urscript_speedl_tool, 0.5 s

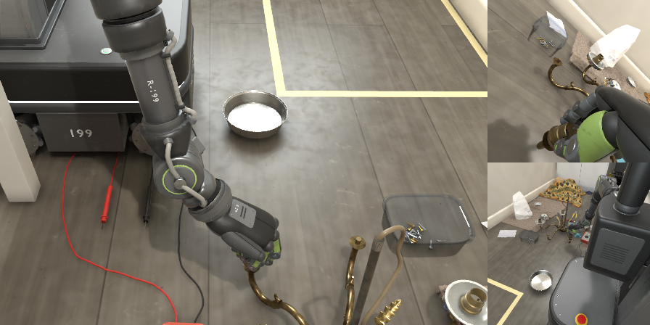R 39 648 444, 0 100 -1, 98 0 -18, 19, tips 15 32 113, 25 67 113, 6 68 114, -12 47 56, -25 45 51. Camera 756, 3 71 70, 100 -4 0

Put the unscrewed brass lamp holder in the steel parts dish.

speedl(in_tool([0.002, -0.001, -0.011, 0.00, 0.01, -0.44]), a=5)
rq_move(241)
set_thumb([0.000, 0.000, 0.000])
set_index([0.000, 0.000, 0.000])
set_middle([0.000, 0.000, 0.000])
set_ring([0.000, 0.000, 0.000])
set_little([0.000, 0.000, 0.000])
